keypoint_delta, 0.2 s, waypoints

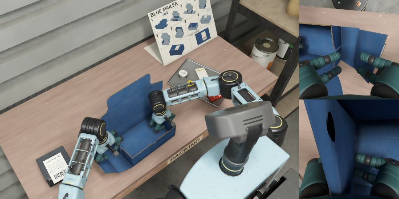R 69 1193 819, 17 97 14, -75 22 -63, 4, tips 19 -6 107, 19 15 105, -19 15 106, -19 -6 106. L -161 1080 609, 13 98 14, -70 19 -69, 34, tips 18 26 112, 19 -25 111, -19 -25 112, -19 25 112. Base. Camera 1193, 0 78 63, 100 0 0

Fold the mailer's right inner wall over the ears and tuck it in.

R500503499497500498503499504t500505496i500493496m500493496r500507494 L454498447531498532526474539t500502499i500498500m500498500r500502500 B500500500
